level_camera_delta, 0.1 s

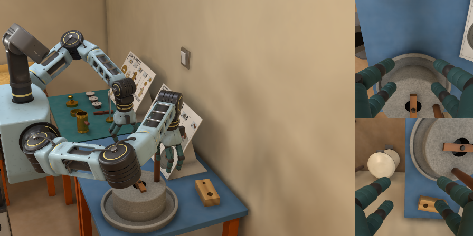R -4 741 1156, 0 100 1, -46 -1 89, 59, tips 19 -38 131, 19 38 131, -19 38 131, -19 -38 131. L -177 805 1407, 0 100 1, 92 0 40, 50, tips 19 33 131, 19 -33 131, -19 -33 131, -19 33 131. Base. Camera 1015, 2 45 89, 100 -3 0

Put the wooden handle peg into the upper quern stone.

done
